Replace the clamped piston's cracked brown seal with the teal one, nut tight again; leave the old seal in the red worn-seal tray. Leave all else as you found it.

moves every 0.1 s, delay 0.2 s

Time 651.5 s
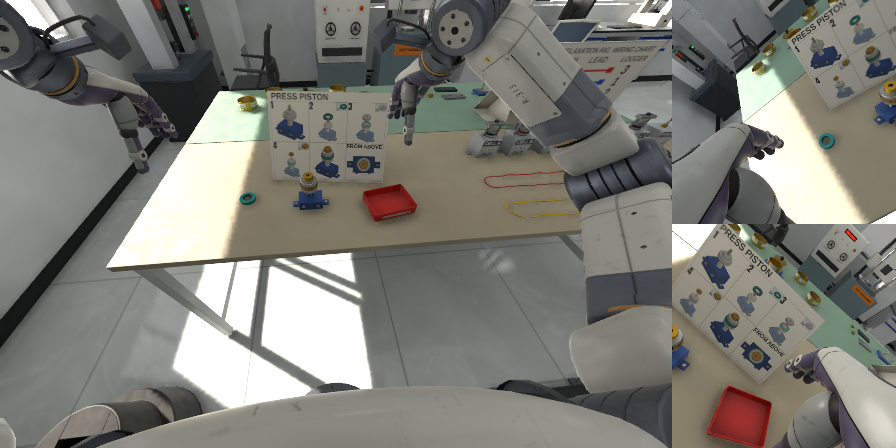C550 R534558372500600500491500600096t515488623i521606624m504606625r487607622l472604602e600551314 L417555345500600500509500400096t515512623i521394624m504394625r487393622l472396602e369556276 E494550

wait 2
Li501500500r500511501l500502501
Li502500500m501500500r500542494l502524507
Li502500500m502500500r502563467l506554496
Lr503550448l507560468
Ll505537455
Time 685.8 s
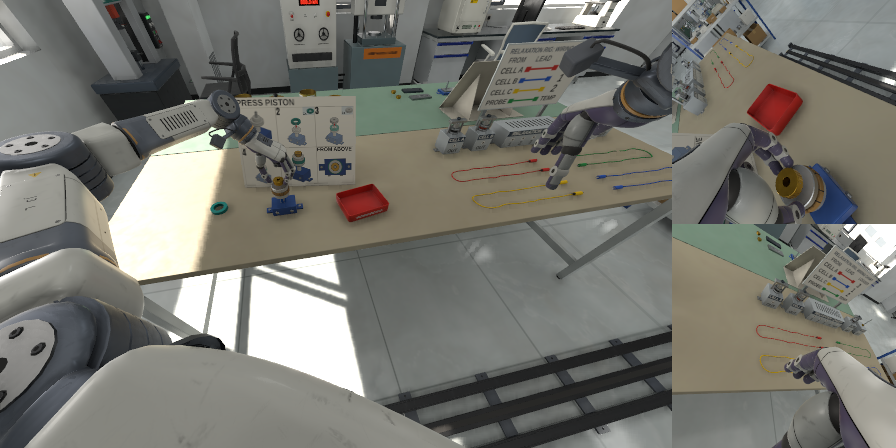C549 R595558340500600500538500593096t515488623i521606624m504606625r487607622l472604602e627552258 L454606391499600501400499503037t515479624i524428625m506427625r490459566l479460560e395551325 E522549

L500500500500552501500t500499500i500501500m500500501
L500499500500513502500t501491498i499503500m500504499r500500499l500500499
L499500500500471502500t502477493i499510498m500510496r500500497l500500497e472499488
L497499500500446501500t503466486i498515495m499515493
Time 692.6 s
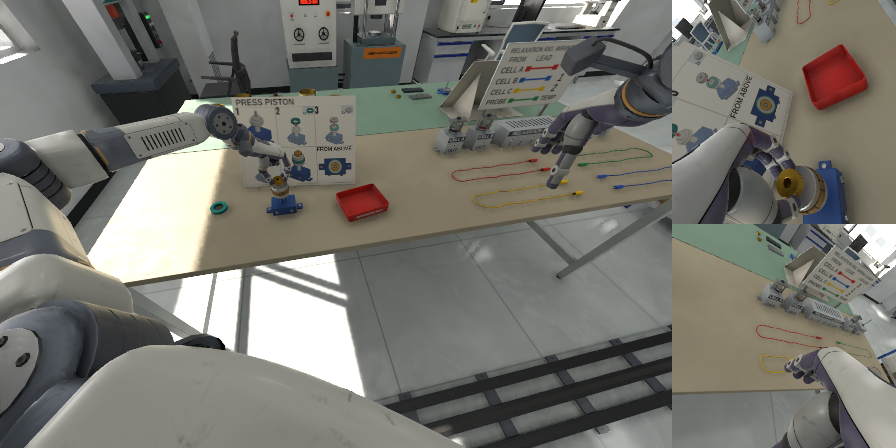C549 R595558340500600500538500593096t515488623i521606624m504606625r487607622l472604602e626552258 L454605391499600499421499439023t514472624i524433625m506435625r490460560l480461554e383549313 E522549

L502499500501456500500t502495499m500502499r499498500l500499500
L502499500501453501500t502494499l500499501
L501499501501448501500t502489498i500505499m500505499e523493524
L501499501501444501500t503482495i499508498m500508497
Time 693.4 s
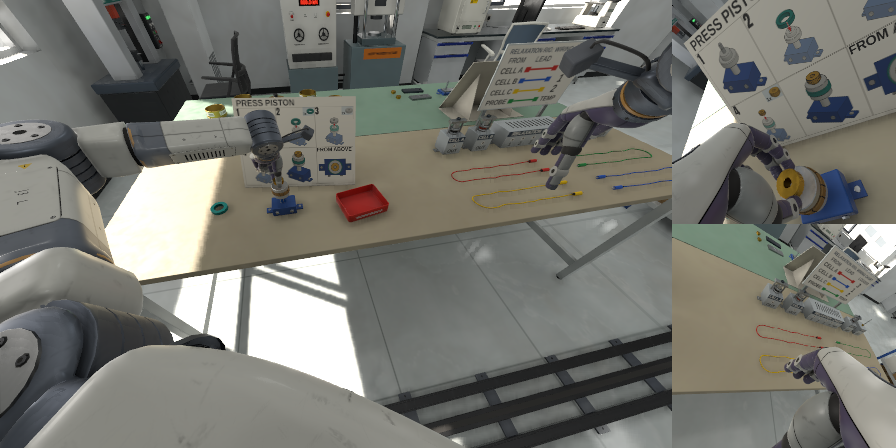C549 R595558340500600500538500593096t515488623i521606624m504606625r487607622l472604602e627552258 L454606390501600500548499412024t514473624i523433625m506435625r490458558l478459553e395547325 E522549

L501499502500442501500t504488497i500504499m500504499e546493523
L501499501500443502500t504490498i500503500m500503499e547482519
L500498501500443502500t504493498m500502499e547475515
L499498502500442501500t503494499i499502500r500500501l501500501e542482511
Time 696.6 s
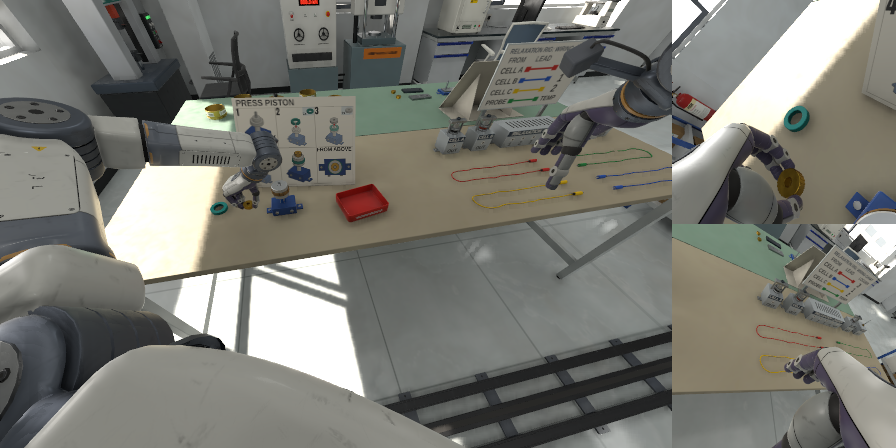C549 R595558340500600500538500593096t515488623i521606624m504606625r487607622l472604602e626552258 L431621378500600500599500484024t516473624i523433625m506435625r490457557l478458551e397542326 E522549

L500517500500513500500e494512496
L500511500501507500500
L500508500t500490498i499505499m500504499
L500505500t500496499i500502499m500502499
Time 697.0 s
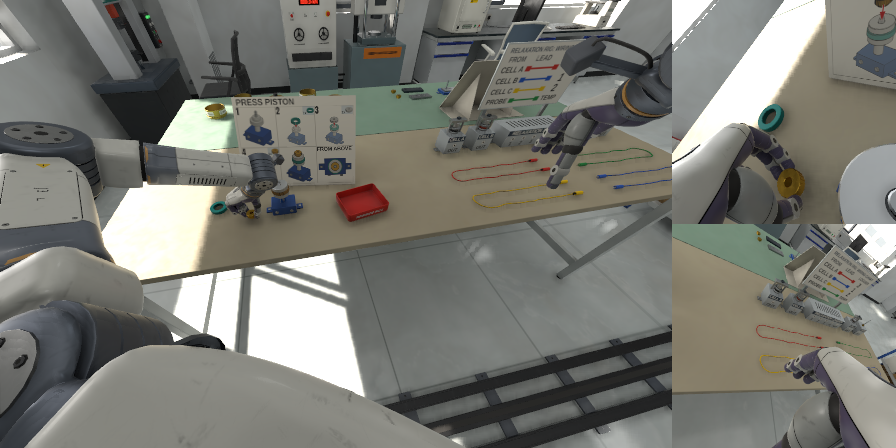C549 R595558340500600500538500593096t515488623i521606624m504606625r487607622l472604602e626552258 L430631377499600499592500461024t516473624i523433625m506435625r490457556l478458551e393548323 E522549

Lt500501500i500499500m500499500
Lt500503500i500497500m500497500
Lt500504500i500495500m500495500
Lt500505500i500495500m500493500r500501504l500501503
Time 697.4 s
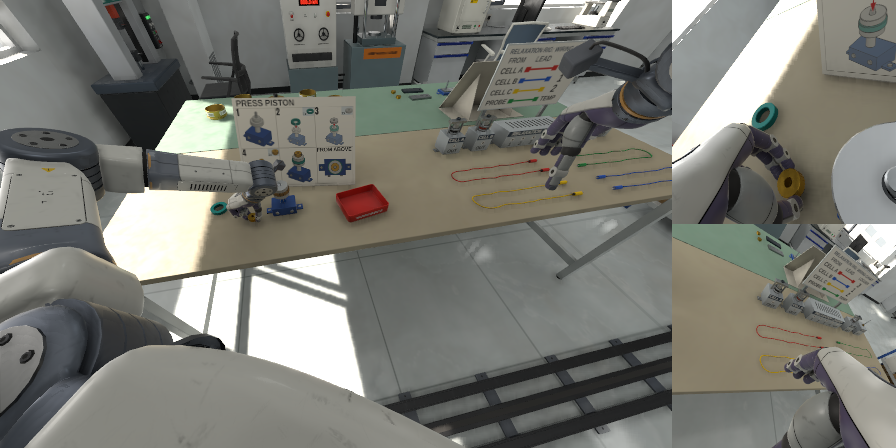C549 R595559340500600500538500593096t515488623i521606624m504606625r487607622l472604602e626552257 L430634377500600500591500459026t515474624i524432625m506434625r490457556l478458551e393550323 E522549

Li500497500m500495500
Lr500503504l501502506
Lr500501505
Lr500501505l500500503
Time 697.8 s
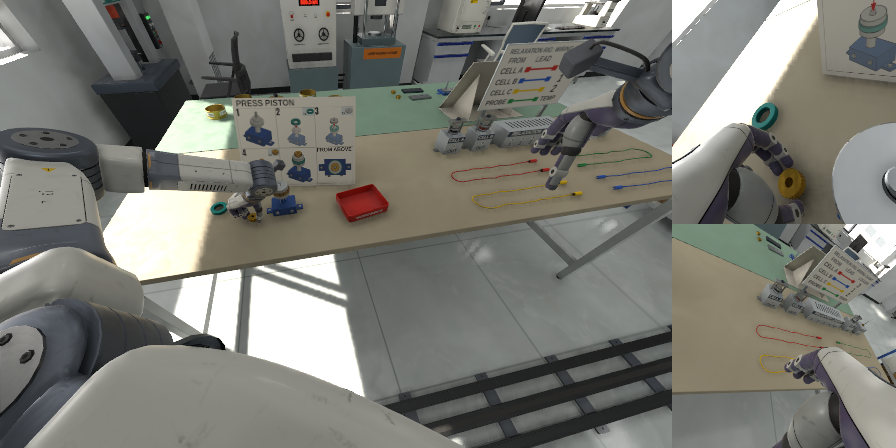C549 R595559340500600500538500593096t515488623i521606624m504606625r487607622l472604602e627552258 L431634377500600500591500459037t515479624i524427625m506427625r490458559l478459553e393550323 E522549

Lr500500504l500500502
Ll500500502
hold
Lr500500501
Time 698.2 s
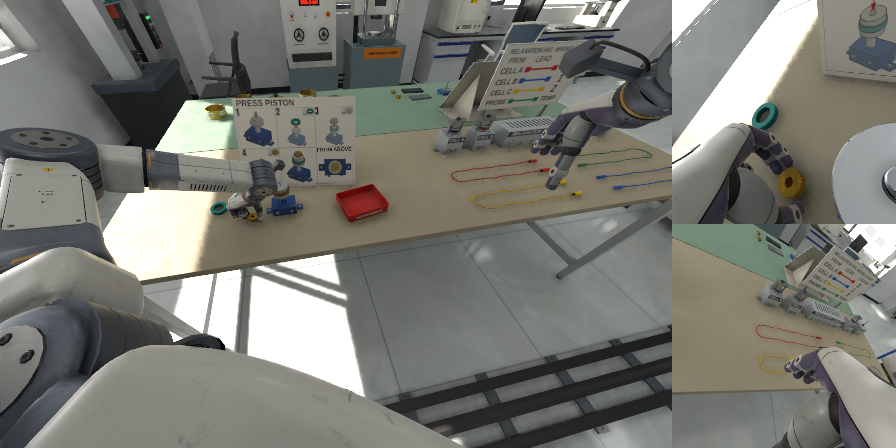C549 R595559340500600500538500593096t515488623i521606624m504606625r487607622l472604602e627552258 L431634377500600500591500459038t515479624i524427625m506427625r490460565l478460558e393550323 E522549

hold
hold
L500500499
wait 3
L501482500500503500500t500510500i500490500m500490500
L502463501500507500500t500512500i500488500m500488500
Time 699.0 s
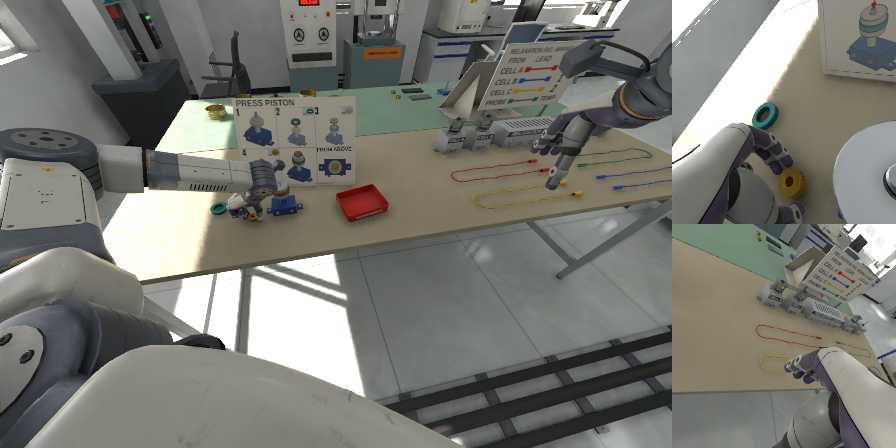C549 R595559340500600500538500593096t515488623i521606624m504606625r487607622l472604602e627552258 L431634377500600500591500459038t515479624i524427625m506427625r490460566l478460559e393550323 E522549

L504450503500511500500
L509448505500514500500
L518451509500516500500e498485496
L527457515500517500500e508483505
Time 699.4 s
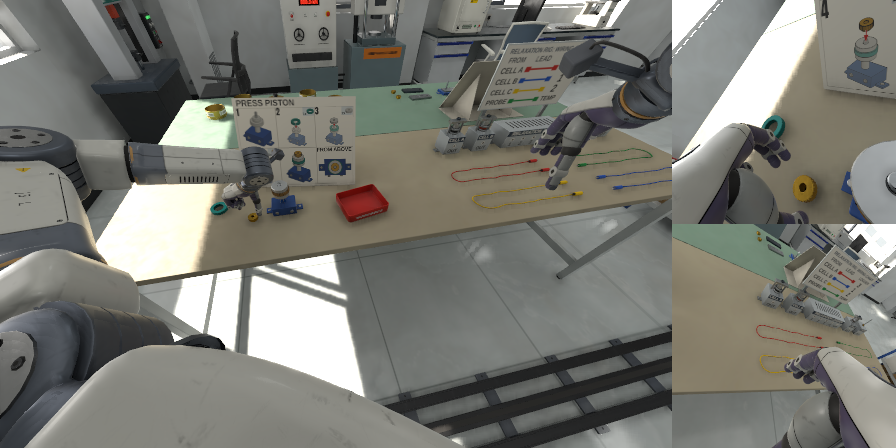C549 R595559340500600500538500593096t515488623i521606624m504606625r487607622l472604602e627552257 L431621378500600500587500452059t515490624i524416625m506416625r490460566l478460559e389547320 E522549

L536469520500516500500
L542482523500516500500
L540500522500516500500
L533515518500516500500
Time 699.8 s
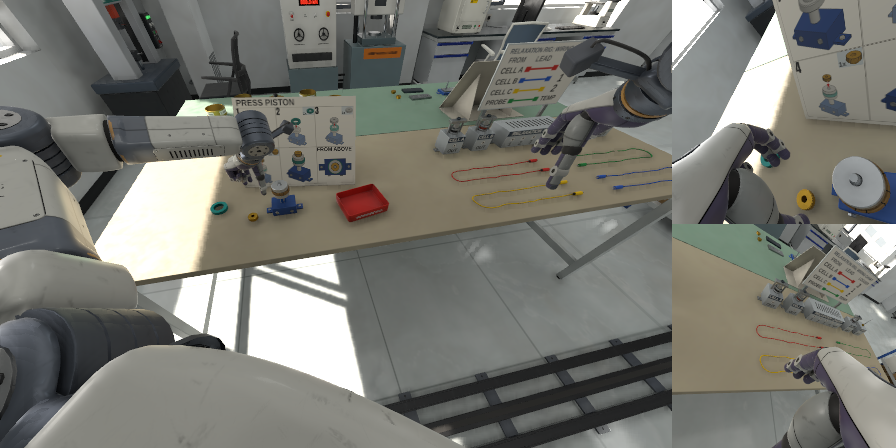C549 R595558340500600500538500593096t515488623i521606624m504606625r487607622l472604602e627552258 L441604383500600500574500433062t515491624i524415625m506415625r490460566l478460559e392540321 E522549

L518522511500512500500
L506522504500507500500
L500514500500503499500
hold
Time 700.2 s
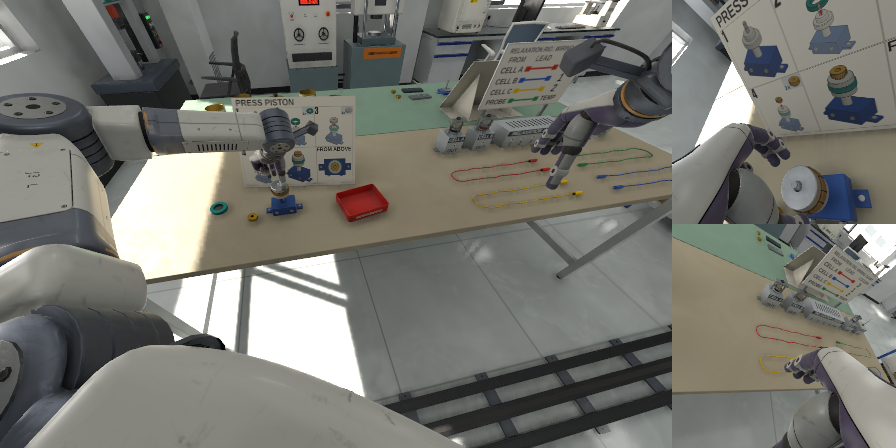C549 R595558340500600500538500593096t515488623i521606624m504606625r487607622l472604602e626552258 L455607390499600500559500419062t515491624i524415625m506415625r490460566l478460559e400540327 E522549

hold
Lt500493500i500507500m500506500
Lt500487500i500513500m500512500
Lt500487500i500512500m500512500
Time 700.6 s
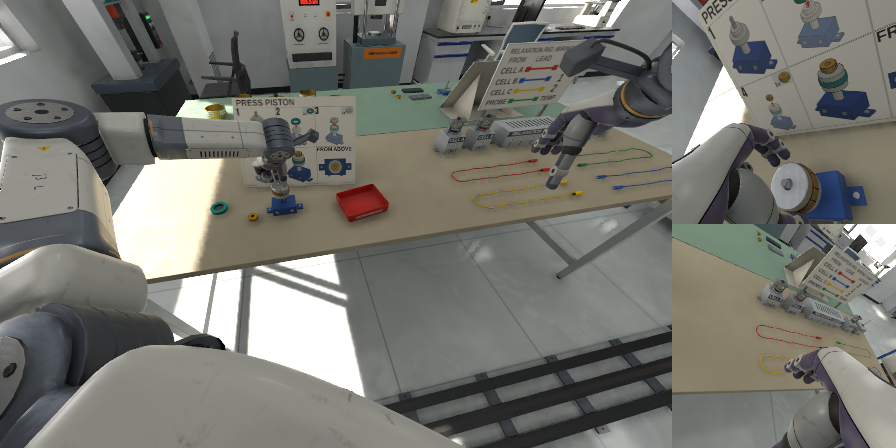C549 R595558340500600500538500593096t515488623i521606624m504606625r487607622l472604602e627552258 L455610390500600500556500417062t515491624i524415625m506415625r490460566l478460559e400542328 E522549

Lt500499500i500501500m500501500
Lt500493499i499502500m500500499r500500499l501500499
Lt501486497i499505499m500504498r500500497l501500497
Lt501484497i499507499m500507498
Lt501483497i499510498m500509498r500500497
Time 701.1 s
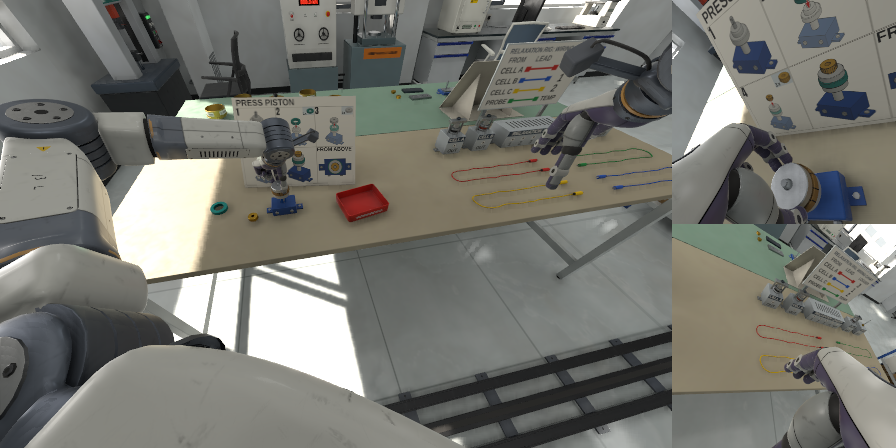C549 R595558340500600500538500593096t515488623i521606624m504606625r487607622l472604602e626552258 L455610390500600500556500417046t515484624i524423625m506422625r490460566l478460559e400542327 E522549

Lr500500497l500500498
Lr500500497l500500498
Lr500500497l501499498
Lr500500497l501499498
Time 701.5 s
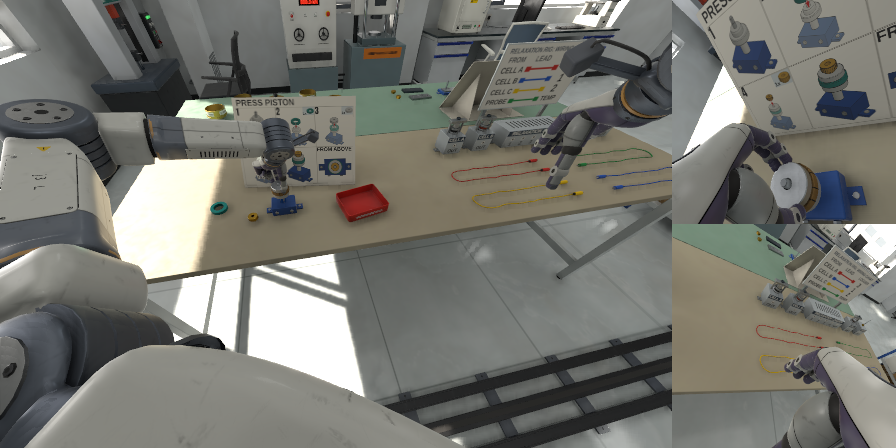C549 R595558340500600500538500593096t515488623i521606624m504606625r487607622l472604602e626552258 L455611390500600500556500417044t515482624i523423625m506423625r490460561l479460555e400542327 E522549

L500496500
L500489500r500499498l500500498e500493499
L503479500500502500500
L508469500500507500500
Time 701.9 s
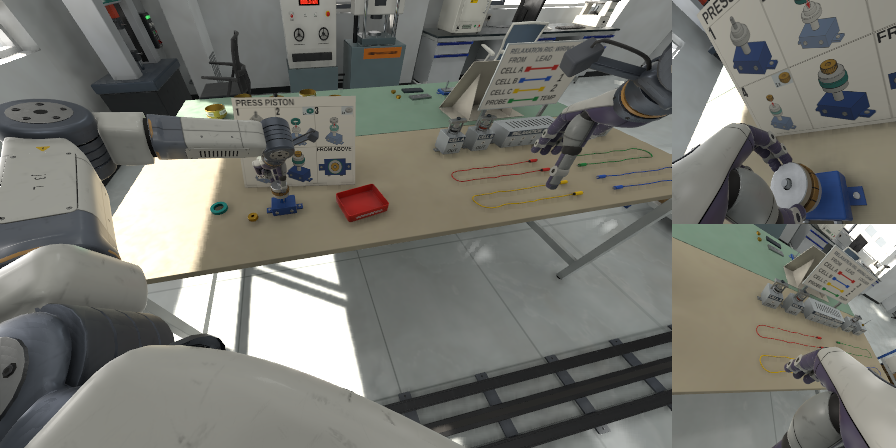C549 R595558340500600500538500593096t515488623i521606624m504606625r487607622l472604602e626552258 L455610390500600500557500417044t515482624i523424625m506424625r491460558l479459553e399542327 E522549

L520471500500510500500t502483497r499499499l500499499
L536482501500512500500
L547497502500514500500e526492515
L550511502500514500500r500499499
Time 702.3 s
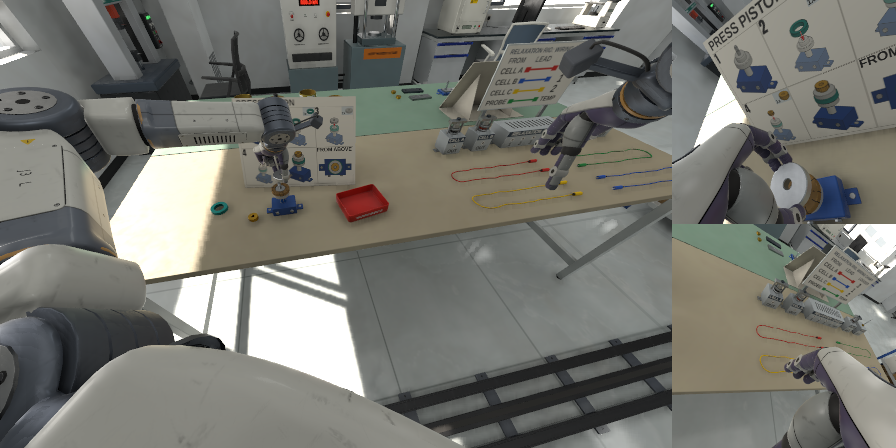C549 R595558340500600500538500593096t515488623i521606624m504606625r487607622l472604602e627552258 L458600390500600500550500413044t515482624i523424625m506424625r490459557l479459552e400538327 E522549

L545524502500514500500
L536535501500514500500
L526544501500514500500e515517510
L517549500501514499500e510518507
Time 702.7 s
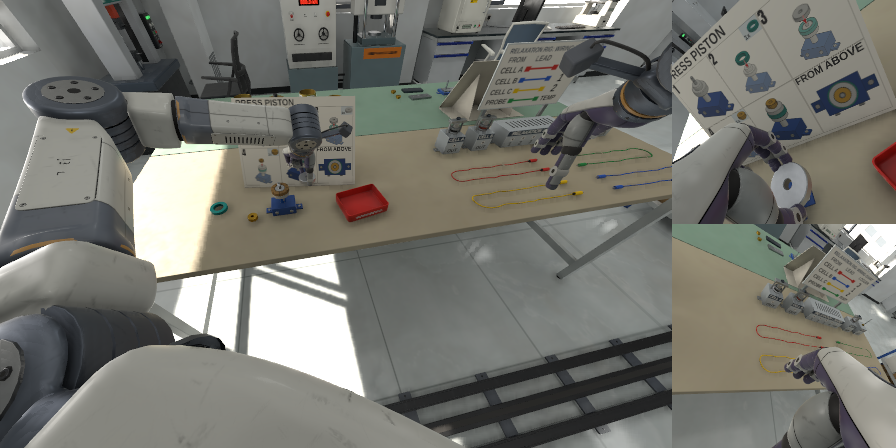C549 R595558340500600500538500593096t515488623i521606624m504606625r487607622l472604602e626552258 L479605391499600499530500405044t515482624i523424625m506424625r490458556l479458551e410537333 E522549

L509548500501513499500e504520504
L504542500500512499500e503518503
L501530500500509500500
L500514500
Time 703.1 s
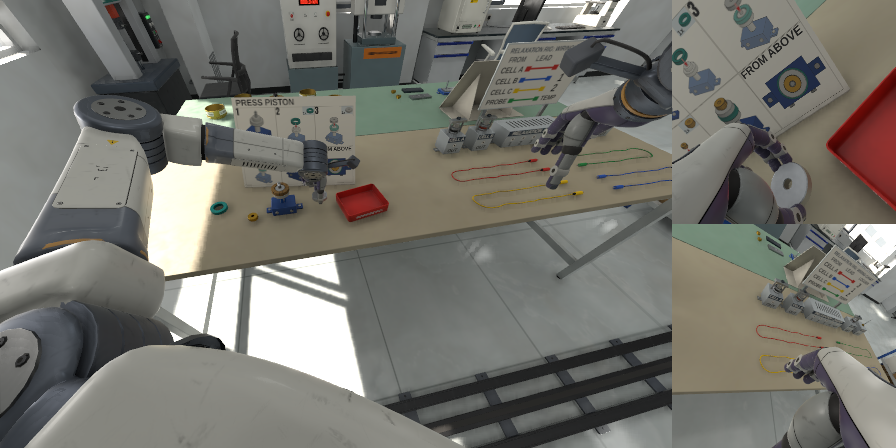C549 R595558340500600500538500593096t515488623i521606624m504606625r487607622l472604602e626552258 L486624391500600500511500401044t515482624i523424625m506424625r490458556l479458551e416544337 E522549

hold
hold
L500506500
L500512500
L500513500
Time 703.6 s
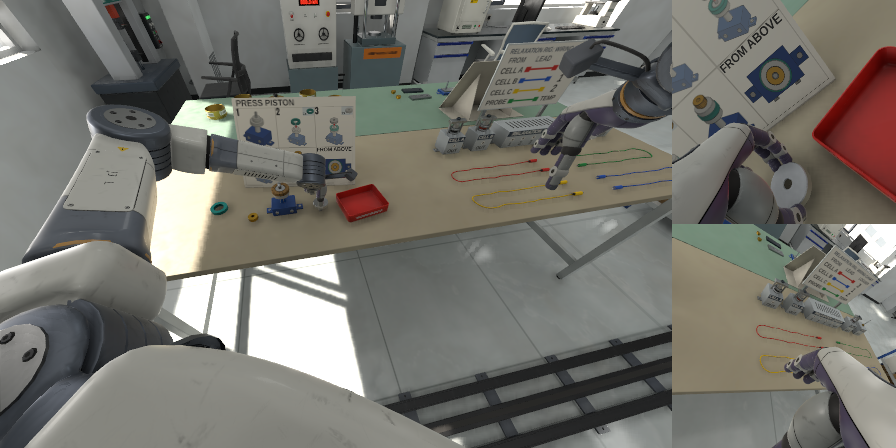C549 R595558340500600500538500593096t515488623i521606624m504606625r487607622l472604602e626552258 L486630391500600500505500400044t515482624i523424625m506424625r490458556l479458551e416548337 E522549

L499509500t500487498i500507499m500506499r500499500
Lt500496500i500502500m500502500
Lt500501500i500499500m500499500r500501500
L500500500t500503500i499497500m500497500r500501500
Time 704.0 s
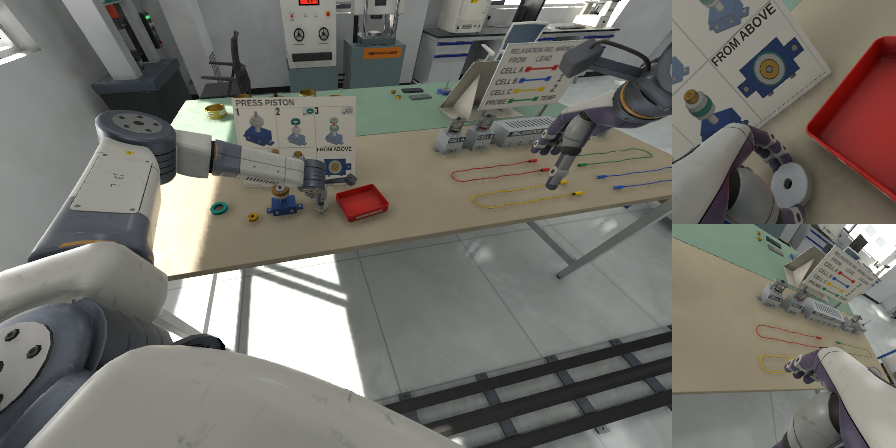C549 R595559340500600500538500593096t515488623i521606624m504606625r487607622l472604602e626552257 L486634391500600500505500400044t515482624i524424625m506424625r490458556l479458551e417550337 E522549

Lt500505500i500495500m500495500
Lt500507500i500494500m500494500r500500503l500500503
Lt500504500i500497500m500496500r500501504l500501503
Li500499500r500501507l501502506
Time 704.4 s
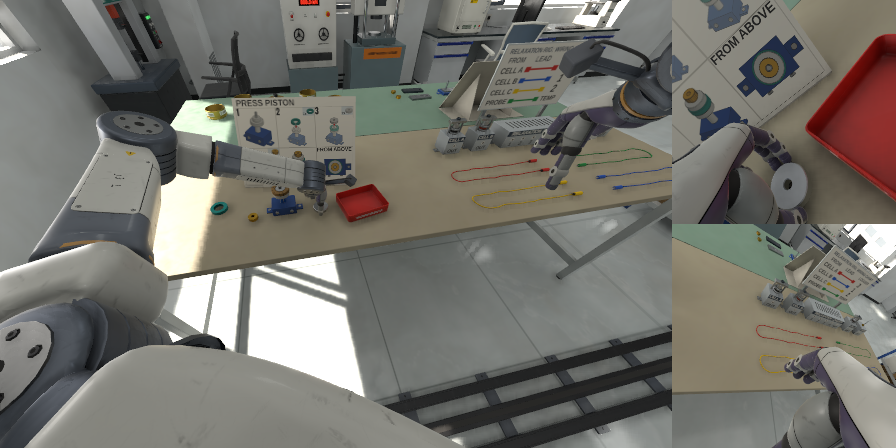C549 R595558340500600500538500593096t515488623i521606624m504606625r487607622l472604602e627552258 L486634391500600500505500400050t515486624i523420625m506420625r490458556l479458551e417550338 E522549

Ll500502504
Lr500500504l500500503
Ll500500502
Lr500500502
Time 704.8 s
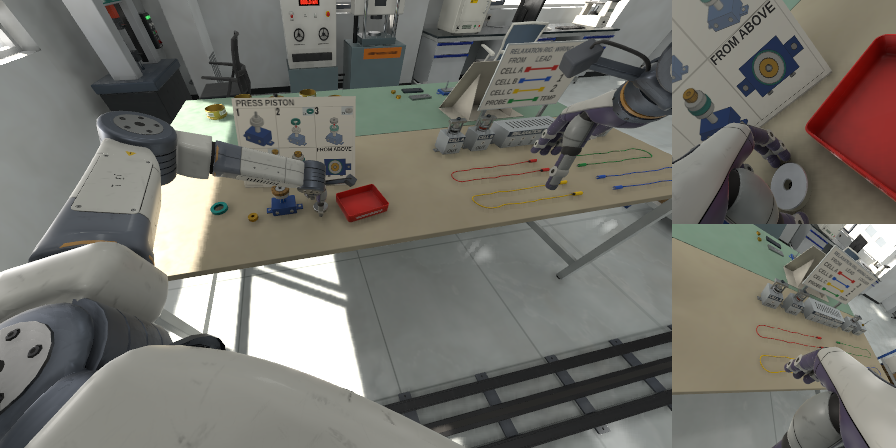C549 R595558340500600500538500593096t515488623i521606624m504606625r487607622l472604602e627552258 L486634391500600500505500400058t515490624i524417625m506417625r490459563l479461557e417550338 E522549

hold
Ll500500501
L500491500500501500500t500504500i500496500m500496500
L499475500500502500500
L497460500500504500500e487479493
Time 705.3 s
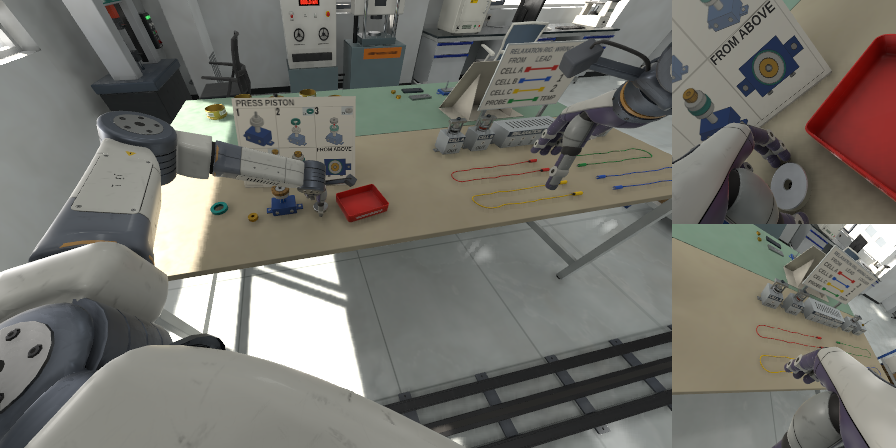C549 R595558340500600500538500593096t515488623i521606624m504606625r487607622l472604602e626552258 L486634391500600500505500400058t515490624i524417625m506416625r490459566l478461559e417550338 E522549

L494452499500506499500
L487450499500507500500
L479453499500507500500
L469461499500507500500
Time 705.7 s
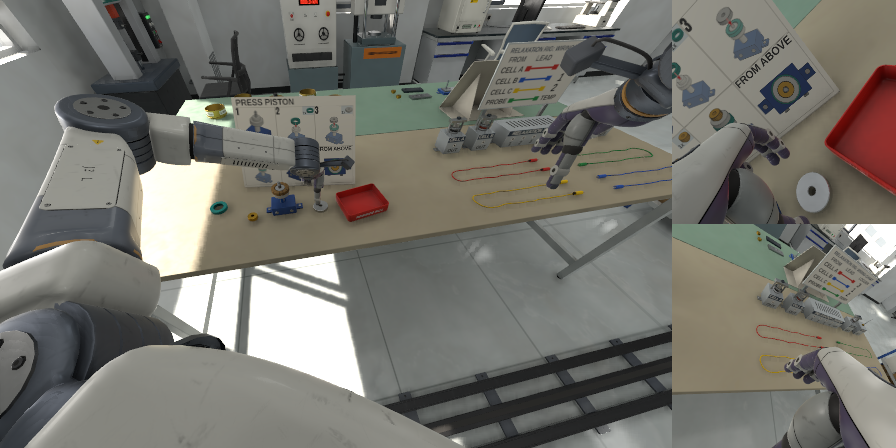C549 R595558340500600500538500593096t515488623i521606624m504606625r487607622l472604602e626552258 L484617391500600500499500400066t515493624i524413625m506413625r490459566l478461559e412543335 E522549

L460471499500508500500e461494473
L453482499499508500500
L450492499499507500500
L456507499500507500500
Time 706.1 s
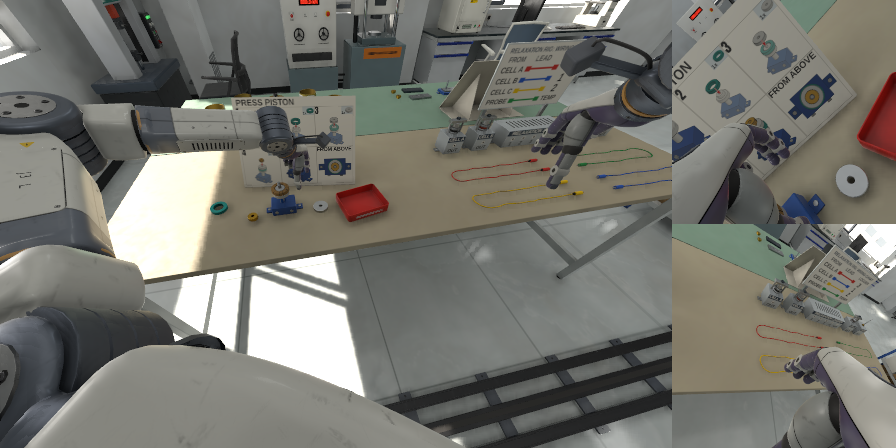C549 R595558340500600500538500593096t515488623i521606624m504606625r487607622l472604602e626552258 L471603391500600501488501401066t515494624i524413625m506413625r490459566l478461559e398539326 E522549

L470523499500508500500
L485531500500507500500
L494528500500504500500
L499517500
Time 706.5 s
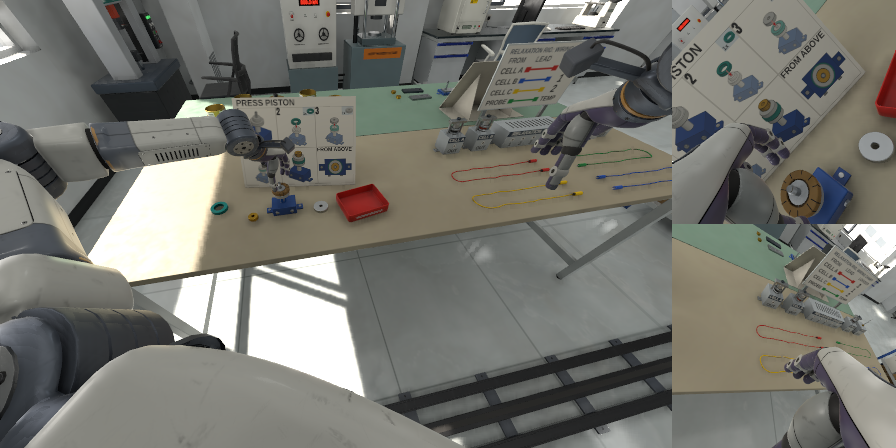C549 R595558340500600500538500593096t515488623i521606624m504606625r487607622l472604602e627552258 L455608390500600500478500403066t515494624i524413625m506413625r490459566l478461559e386544316 E522549

L500507500
hold
hold
Lt500487500i500513500m500512500
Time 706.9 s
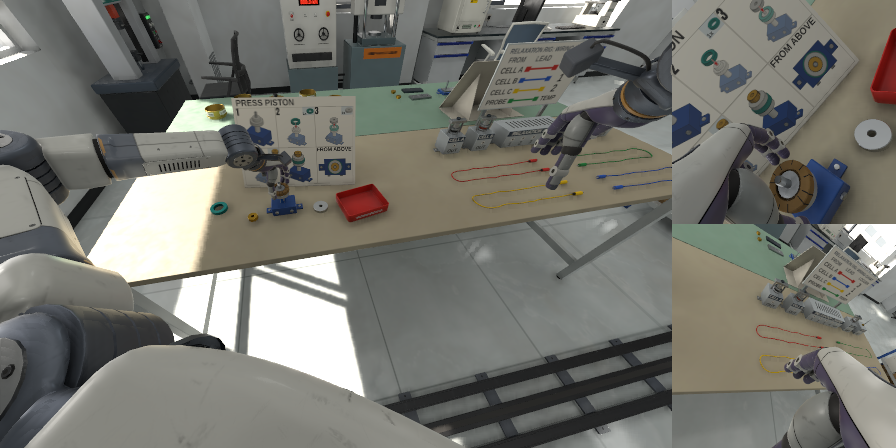C549 R595558340500600500538500593096t515488623i521606624m504606625r487607622l472604602e626552258 L454614390500600500475500403066t515494624i524413625m506413625r490459566l478461559e385546315 E522549

hold
Lt500488500i500512500m500512500
Lt500498500i500499500m500498500
Lt501492499i499502500m500500499r500500498l501500498
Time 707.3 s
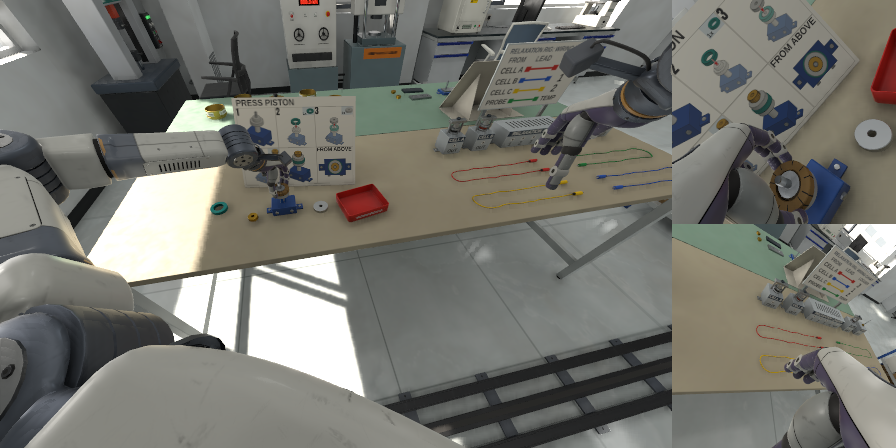C549 R595558340500600500538500593096t515488623i521606624m504606625r487607622l472604602e626552258 L455614390500600500476500403050t515487625i524422626m506422626r490459566l478461559e385546315 E522549

Lt501485498i499505499m500503498r500500497
Li499507499m500506498l501500497
Lt501484497i499511498m500510498r500500497
Lr500500497l500500498
Li499510499m500509499l500500498
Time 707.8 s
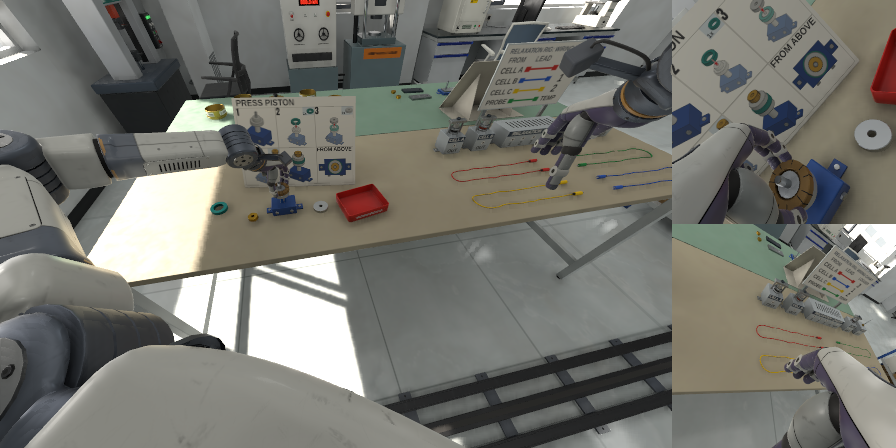C549 R595558340500600500538500593096t515488623i521606624m504606625r487607622l472604602e626552258 L455614390500600500476500403049t515485624i524421625m506420625r490459563l479461557e385546315 E522549

Li499509499m500507499r500500497l500500498
L500499500
L500492500r500499497l500499498
L501483500500501500500
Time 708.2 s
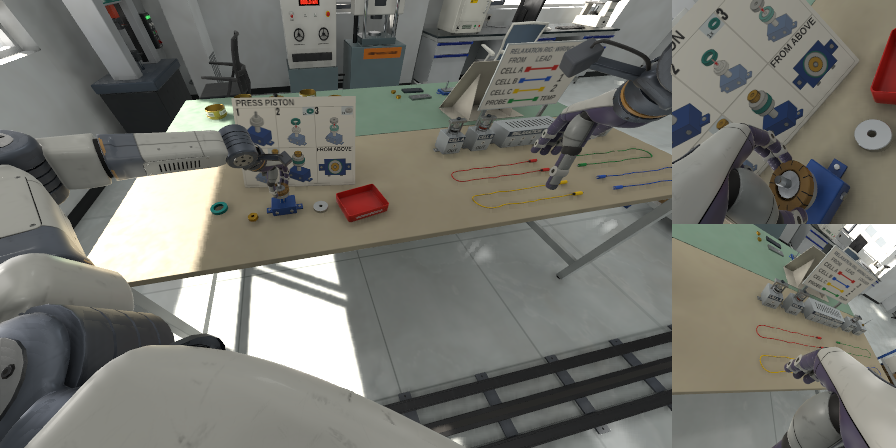C549 R595558340500600500538500593096t515488623i521606624m504606625r487607622l472604602e626552258 L455614390500600500476500403049t515485624i524422625m506422625r491460560l479460554e385546315 E522549

L503469500500502500500e500489498
L508462500500504500500r499499498l500499498
L526467502500505500500
L545482503500505500500
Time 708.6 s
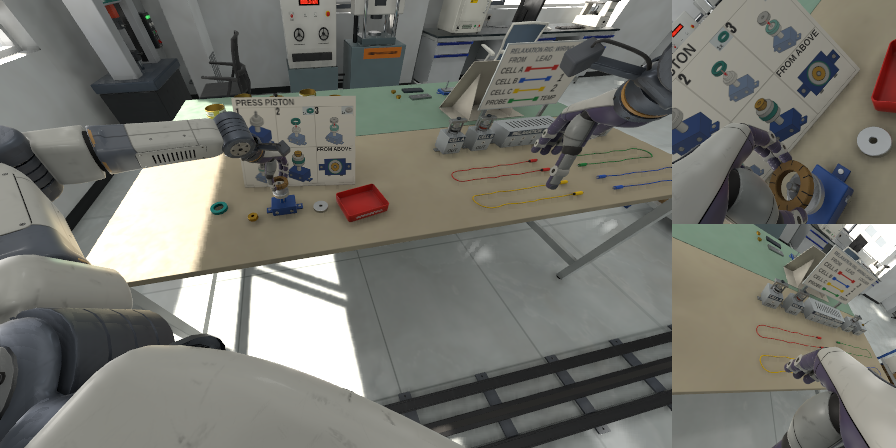C549 R595558340500600500538500593096t515488623i521606624m504606625r487607622l472604602e627552258 L455604390500600500474500403049t515485624i524422625m506422625r491459557l479459552e385544315 E522549

L557494503500506501500
L559499503500506501500
L558500503500505500500e540489528
L557500503500505499500e543489526
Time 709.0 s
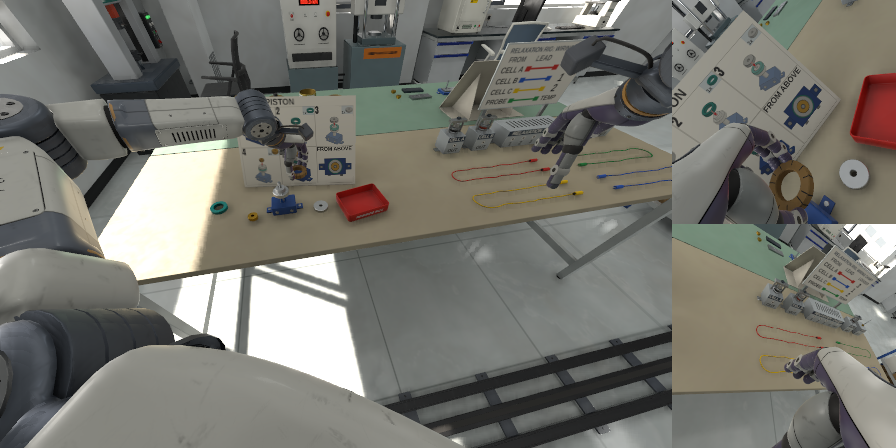C549 R595558340500600500538500593096t515488623i521606624m504606625r487607622l472604602e626552258 L473598391500600500466500406049t515485624i524422625m506422625r490458556l478459551e393538322 E522549

L556502503500506499500
L557506503500506500500
L556510503500505500500
L554516503500505500500e546504517
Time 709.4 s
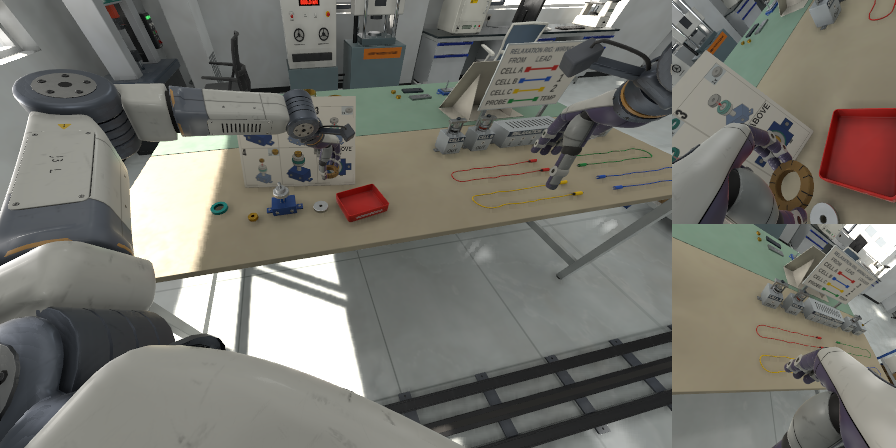C549 R595558340500600500538500593096t515488623i521606624m504606625r487607622l472604602e627552258 L497599392500600500459500409049t515485624i524422625m506422625r490458556l478459551e411535333 E522549

L545528502501505500500e542510514
L535538502501506499500e534517511
L519543501500505499500
L506539501500504499500
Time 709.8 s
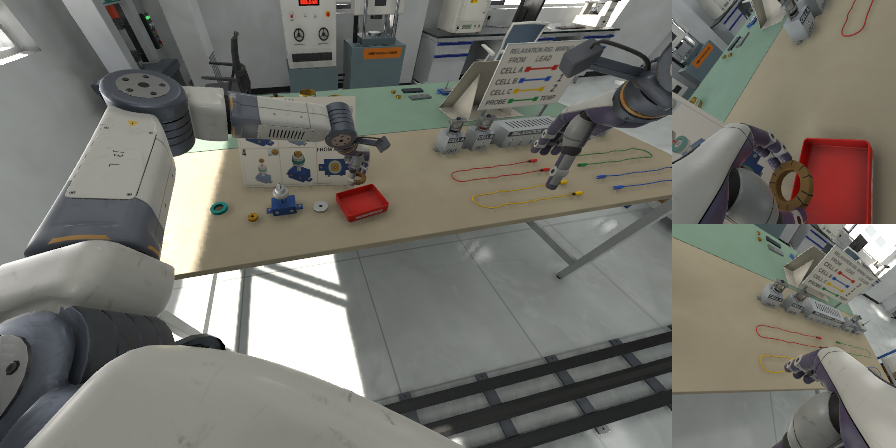C549 R595558340500600500538500593096t515488623i521606624m504606625r487607622l472604602e626552258 L515605393499600500453499412049t515485624i524422625m506421625r490458556l478459551e429537340 E522549

L499525500501503500500
hold
hold
hold
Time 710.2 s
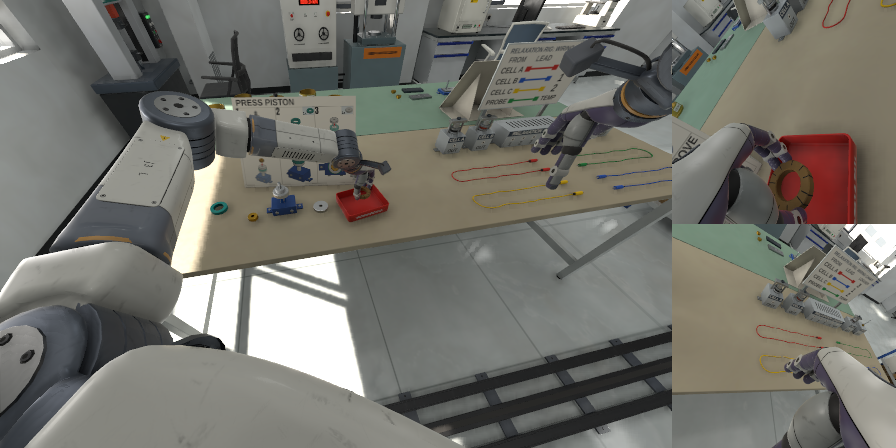C549 R595558340500600500538500593096t515488623i521606624m504606625r487607622l472604602e627552257 L521620393500600500447500415049t515485624i524422625m506421625r490458556l478459551e435545342 E522549

hold
hold
hold
L500500501
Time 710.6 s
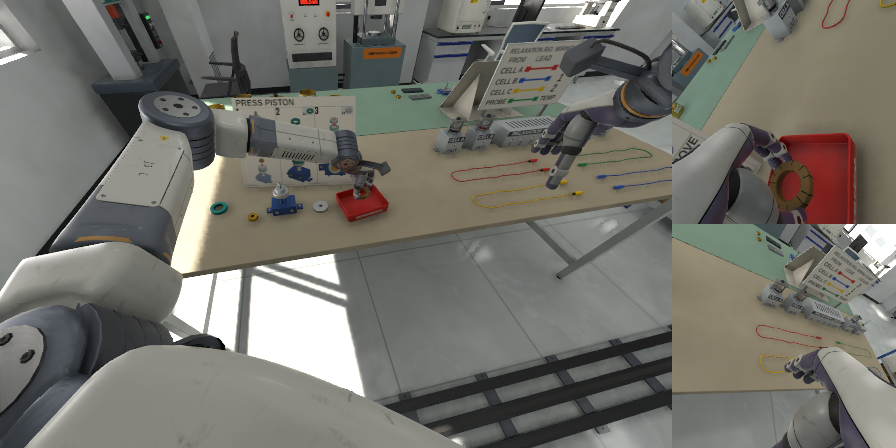C549 R595558340500600500538500593096t515488623i521606624m504606625r487607622l472604602e626552258 L520620393500600500447500415049t515485624i524422625m506422625r490458556l478459551e435545342 E522549

hold
L500500500
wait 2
L500512500
L500524500
